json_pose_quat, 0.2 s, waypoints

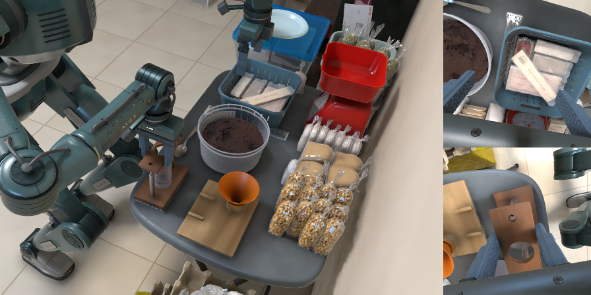R 366 -79 137, 1 0 -100, -100 -1 -1, 47. L 443 281 208, 0 0 -100, 0 100 0, 110. Base. Camera 718 -680 897, -22 66 -72, 91 40 9
{"right": {"position": [0.366, -0.079, 0.137], "rotation": [0.001, -0.709, 0.705, -0.003], "gripper": 0.047}, "left": {"position": [0.443, 0.281, 0.208], "rotation": [0.000, 0.000, 1.000, 0.000], "gripper": 0.110}, "base": [0.000, 0.000, 0.000]}

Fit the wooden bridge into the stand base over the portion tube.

{"right": {"position": [0.367, -0.079, 0.132], "rotation": [0.007, -0.709, 0.705, -0.003], "gripper": 0.041}}
